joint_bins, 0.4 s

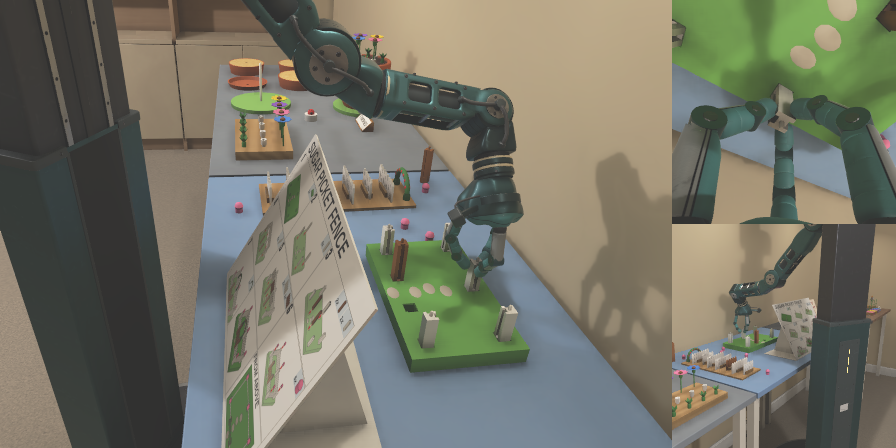R joints -25 33 47 -40 -79 -88, 536 137 77, -1 1 -100, -50 86 1, 16, tips 0 -16 152, 13 8 152, -15 9 152. Torso joints 822. Base. Camera 504 -611 559, -24 83 -51, 95 30 5

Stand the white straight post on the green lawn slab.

128 130 123 128 131 130 2 128 128 128 128 129 128 128 128 128 128 128 128 128
